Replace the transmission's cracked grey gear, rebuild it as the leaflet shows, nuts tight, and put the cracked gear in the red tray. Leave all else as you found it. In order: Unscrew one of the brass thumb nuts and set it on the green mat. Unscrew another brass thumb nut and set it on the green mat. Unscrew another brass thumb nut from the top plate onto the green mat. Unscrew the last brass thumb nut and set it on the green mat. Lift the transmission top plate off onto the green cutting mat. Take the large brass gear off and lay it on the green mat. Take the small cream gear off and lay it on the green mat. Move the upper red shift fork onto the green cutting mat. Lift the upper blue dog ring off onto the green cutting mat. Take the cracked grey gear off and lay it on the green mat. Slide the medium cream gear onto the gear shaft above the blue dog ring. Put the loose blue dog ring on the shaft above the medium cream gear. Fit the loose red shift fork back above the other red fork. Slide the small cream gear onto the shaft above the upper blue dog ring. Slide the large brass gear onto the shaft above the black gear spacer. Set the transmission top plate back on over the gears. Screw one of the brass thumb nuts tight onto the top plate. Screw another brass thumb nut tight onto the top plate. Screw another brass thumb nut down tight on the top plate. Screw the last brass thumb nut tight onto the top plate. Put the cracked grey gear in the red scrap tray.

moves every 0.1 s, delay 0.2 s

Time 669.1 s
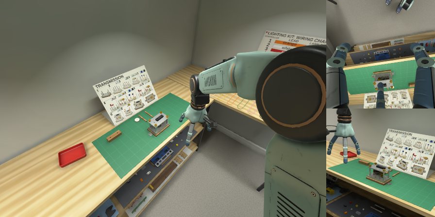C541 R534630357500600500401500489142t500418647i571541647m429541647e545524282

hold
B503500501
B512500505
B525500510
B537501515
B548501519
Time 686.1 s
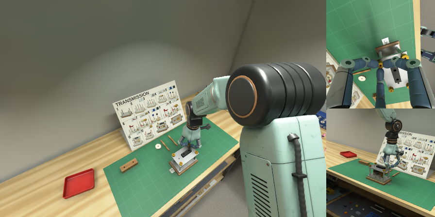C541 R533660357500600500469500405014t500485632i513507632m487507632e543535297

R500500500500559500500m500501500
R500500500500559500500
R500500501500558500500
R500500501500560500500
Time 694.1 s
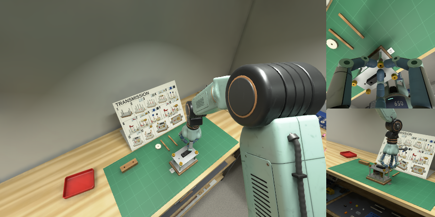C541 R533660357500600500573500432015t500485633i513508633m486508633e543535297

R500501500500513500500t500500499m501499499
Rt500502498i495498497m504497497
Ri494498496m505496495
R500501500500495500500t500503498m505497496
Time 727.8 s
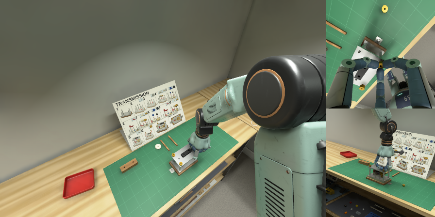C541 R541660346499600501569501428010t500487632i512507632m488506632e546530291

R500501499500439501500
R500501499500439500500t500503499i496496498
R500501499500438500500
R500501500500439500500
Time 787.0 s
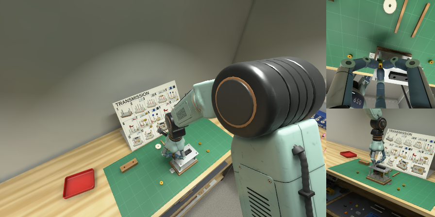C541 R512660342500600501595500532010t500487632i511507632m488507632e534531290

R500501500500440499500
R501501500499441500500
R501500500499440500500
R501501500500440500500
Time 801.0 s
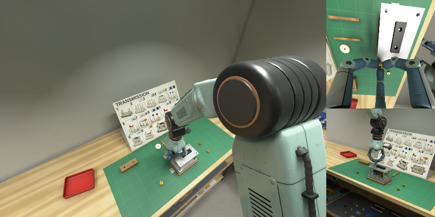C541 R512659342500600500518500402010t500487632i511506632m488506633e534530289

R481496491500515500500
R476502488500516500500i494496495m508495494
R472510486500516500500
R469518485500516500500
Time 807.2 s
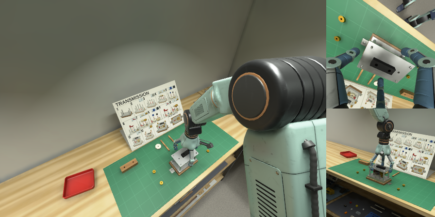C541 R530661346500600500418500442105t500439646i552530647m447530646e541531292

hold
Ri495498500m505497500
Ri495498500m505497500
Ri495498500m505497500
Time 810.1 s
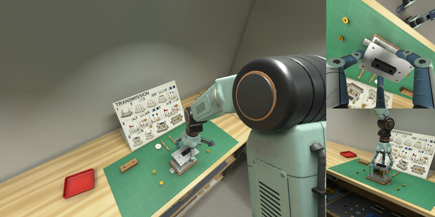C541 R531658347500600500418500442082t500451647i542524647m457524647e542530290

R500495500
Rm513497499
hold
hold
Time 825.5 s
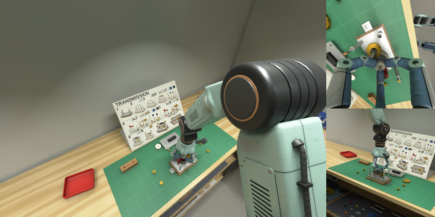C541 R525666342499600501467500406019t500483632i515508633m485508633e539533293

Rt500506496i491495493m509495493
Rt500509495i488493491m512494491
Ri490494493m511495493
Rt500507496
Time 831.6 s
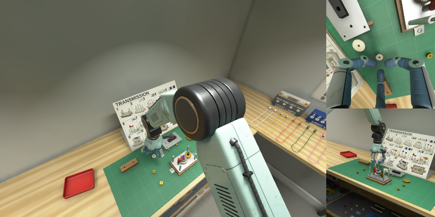C541 R488668351499600501474501404019t500483632i515509632m485509632e521543298

R534483486499492500500
R539490483500491500500
R539495483500491500500
R536498485499492499500
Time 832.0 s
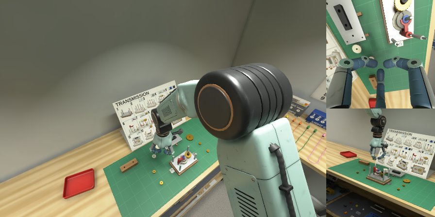C541 R499659347499600501484501401015t500484632i513508632m487507632e529533291

R528503489499492499500
R520507492500492499500
R511513495500492499500
R504519498500492500500
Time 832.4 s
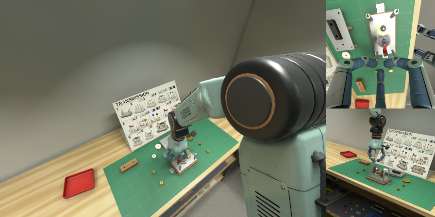C541 R515657340499600501497501400017t500483633i514508632m486508633e536528287

R501521500500495500500
R500519500
R500511500
R500503500500500500500
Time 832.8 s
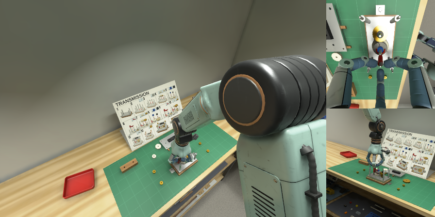C541 R519663338499600501508501400017t500483633i514508632m486508633e536531290

R500500500
Rt500504499i497498500m503499500
Rt500505499i496498500m504498500
Rt500505500i496498500m504498500
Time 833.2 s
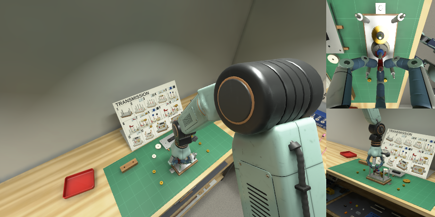C541 R519667338500600501509501400017t500483633i514508632m486508633e536532292

Rt500504500i496498500m504498500
Rt500500499i499499499m502499498
Rt500504496i494496495m507496494
Rt500507494i490494491m511494491
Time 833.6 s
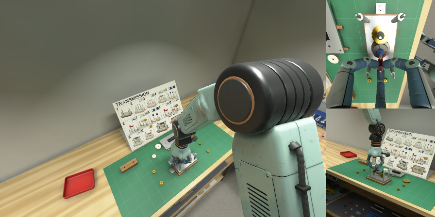C541 R519667338500600501509501400009t500488633i511507633m489507634e536532292

Rt500509494i488493491m512493491
Rm511494492
Ri489492491
hold
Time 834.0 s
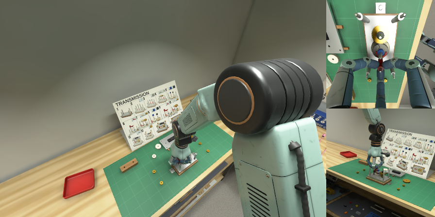C541 R519667338500600501509501400008t500488632i510507632m490506632e536532292

hold
R500492500
R500483500
R500478500
R499479500
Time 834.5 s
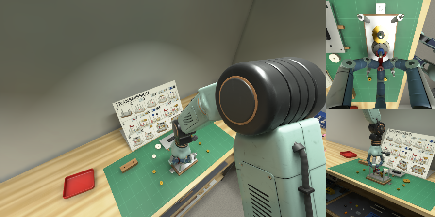C541 R519665338500600501509501400008t500488632i510507632m490506632e536532291

R493484501
R486490501
R477495501i490491491m510494493
R469498501
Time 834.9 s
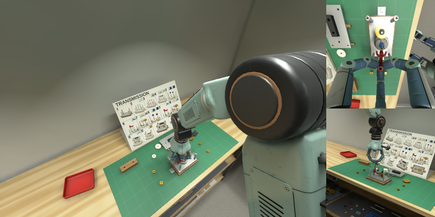C541 R517657338500600501509501400008t500488632i510507632m490506632e537528286

R463500501
R459503501
R457511502
R456518502
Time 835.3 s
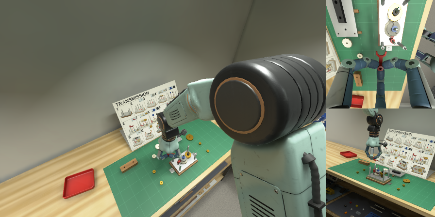C541 R503656339500600501509501400008t500488632i510507632m490506632e532529286

R458524501
R463527501
R473527501
R483527501t500509494i490490491
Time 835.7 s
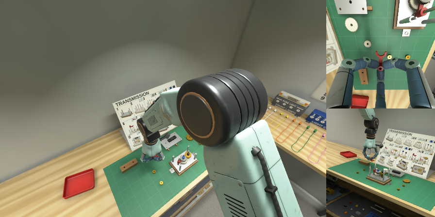C541 R484665339500600500509500400008t500488632i510507632m490506632e521537291

R492527501
R497526500
R500521500
R501515500
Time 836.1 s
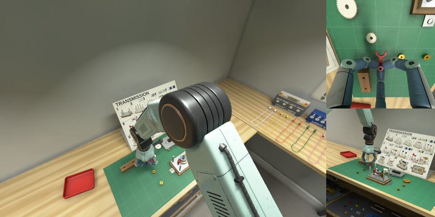C541 R478677340500600500509500400008t500487632i510507632m490506632e513546297

R500508500
hold
R500500500
Rt500509493i491489490m509494493
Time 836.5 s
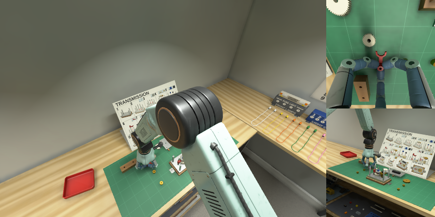C541 R478682340500600500509500400008t500488632i510507632m490506632e511550299

Rt500507495i492493493m507496495
Rt500502499i497497498m502498499
Rt500499500i501501500m499501500
Rt500497500i503502500m497502500
Rt500497500
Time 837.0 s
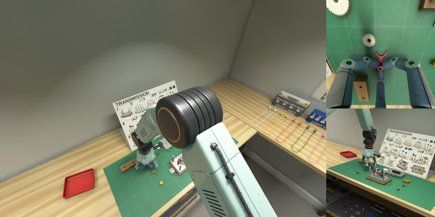C541 R478682340500600501509501400008t500487632i510506632m490506632e511550299

hold
Ri501501500m498501500
Ri501500500
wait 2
R500490500
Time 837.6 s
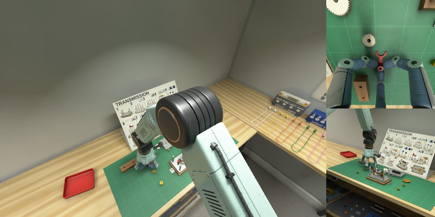C541 R478682340499600501509501400016t500484632i513508632m486508632e511550299

R500479500
R503473500500502500500
R507470500500504500500t500499500i501500500m499501500
R516471501500506500500
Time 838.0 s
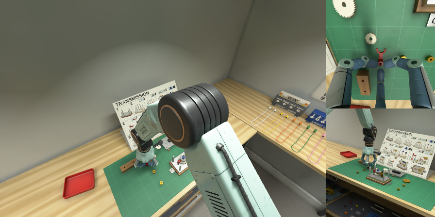C541 R478678340499600501509501400016t500484632i514508632m486508632e513547297

R526472502500507500500
R536474502499507499500
R542477502499506499500
R547482503500506500500
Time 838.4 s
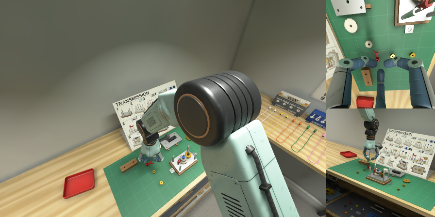C541 R486664340499600501500501400018t500483632i514508632m485509632e520538292

R550488503500506500500
R550494503499506499500
R546498503499507499500
R539500503500507500500
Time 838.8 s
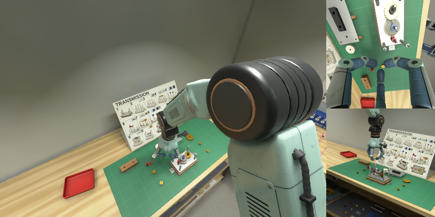C541 R507657341499600501490501400018t500483632i515508632m485509632e531530288

R531502502500506499500
R521507501500506499500
R513512501500507499500
R506518501500506500500
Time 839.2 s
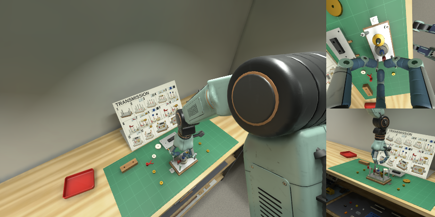C541 R523657342499600500481500402018t500483632i515508632m485509632e539528288

R502523500500505500500
R500521500
R499516500
R499509500
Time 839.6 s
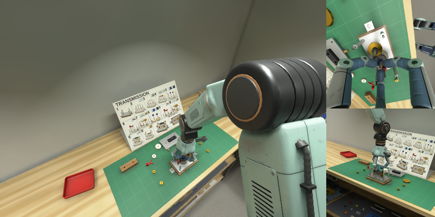C541 R525666342499600500472500404018t500483632i515508632m485509632e539532292

hold
hold
Rt500505500i496498500m503497500
hold
Rm504498500
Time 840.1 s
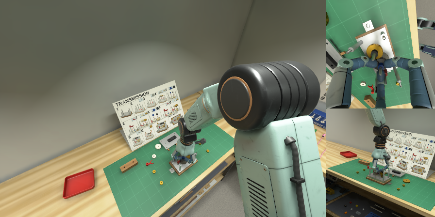C541 R525669343500600501473500404018t500483632i515508632m485509632e538534295

Rt500499500m504498500
Rt500501499i498499499m502499499
Rt500505497i493496495m506497495
Rt500508495i490495493m508495493
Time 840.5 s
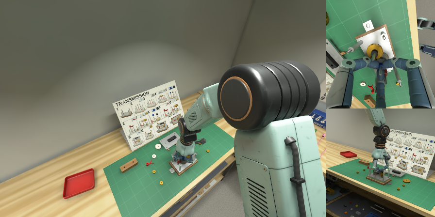C541 R525669343500600501473500404011t500487633i512507633m488507633e538534295

Rt500505497i492496495m506496495
Ri493496495
hold
Rm506497496
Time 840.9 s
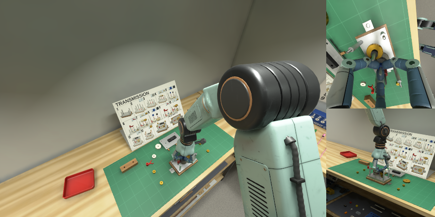C541 R525669343500600500473500404009t500488631i511506632m489506631e538534295

hold
hold
R500492500
R500484500
R500479500t500505497i493495495m507497496
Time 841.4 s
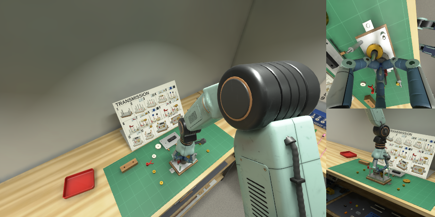C541 R525669343500600500473500404009t500488632i511506632m489506631e538534295

R499478499
R496482497i492495494m507497495
R491489494
R483494490
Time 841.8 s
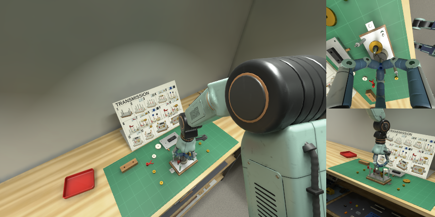C541 R525660343500600501473501404009t500488632i511506632m489506631e539530290

R475497486t500506496i491495494m508496495
R468499481
R464502478i491494493
R461507476m508496494
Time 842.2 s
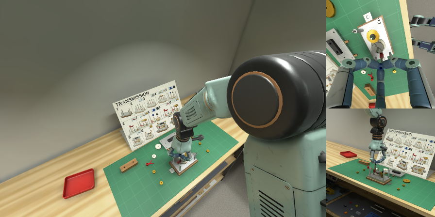C541 R519657339500600501472501404009t500488632i511506632m489506631e537527286

R459513475i490494493m509495494
R459517475t500507496
R460519476
R466520479i490494492
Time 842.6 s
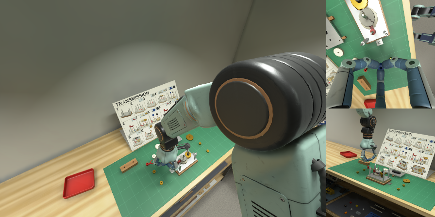C541 R503659329500600501473501404008t500488631i511506632m489506631e529528284

R471520483
R479522488
R488523492
R495524496
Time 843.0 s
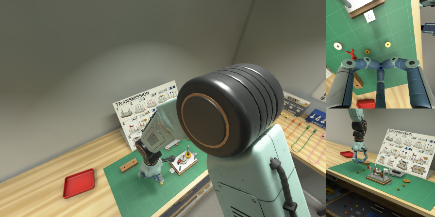C541 R486669319500600500473500404008t500488632i511506632m489506631e519533285

R499525499
R500521501
R500515500
R500507500
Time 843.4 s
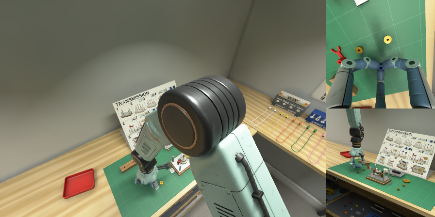C541 R483678316500600500473500404008t500488632i511506632m489506631e513539290

hold
hold
hold
Rt500503498i495497496m505497497
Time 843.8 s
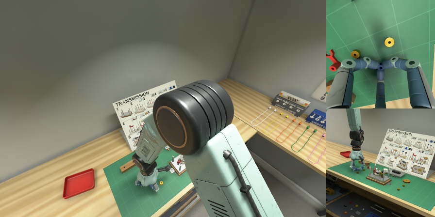C541 R482683317499600500473500404008t500488632i511506631m489506631e511542292

Rt500499500i499500500m501500500
Rt500498500i502501500m498501500
Rt500497500i503502500m497502500
Ri502501500
hold
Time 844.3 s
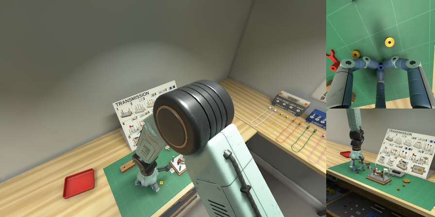C541 R482683317499600500473500404012t500486632i512507632m488507632e511542291

hold
hold
R500491500
R500481500t500494500i505503500m495503500
R501475500t500493501i506504501m494503501
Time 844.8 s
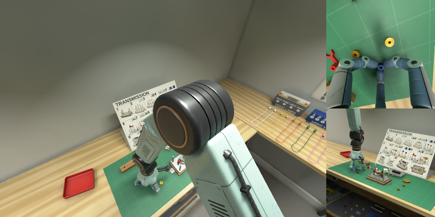C541 R483683316499600500473500404015t500485632i514507632m486508632e511542291

R504473501t500494501m495503501
R509473506500499500500t500497501
R515475510
R524477514500499499500t500499500
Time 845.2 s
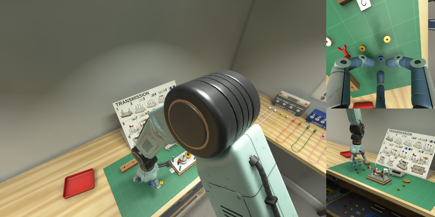C541 R484671317499600501473500404028t500478633i519511632m481511632e516535287

R531479518500499499500
R536480523500499500500i501500500
R539482524
R541485525500499499500
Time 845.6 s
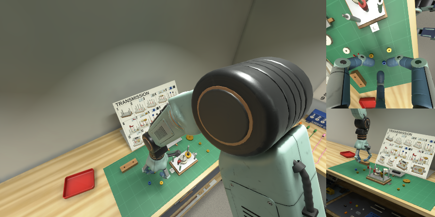C541 R493663323499600501474501403029t500477633i519511633m481511632e525529283

R540489525500499499500
R537493523500499499500
R534495521500499500500
R528497517500499500500
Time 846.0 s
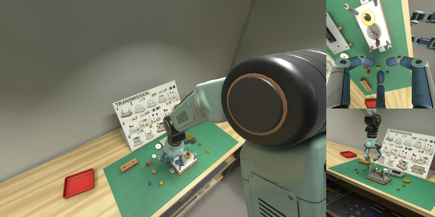C541 R512656335499600500476500403030t500477633i520511633m481511632e535526283

R522501513500499499500
R514506509
R508509505
R504506502
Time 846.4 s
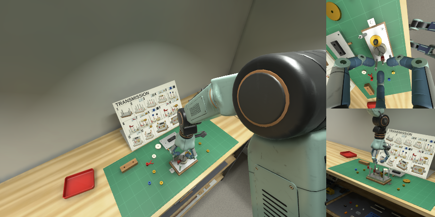C541 R524655342499600500477500403030t500477633i520511633m481511632e540527286

hold
hold
hold
hold
hold
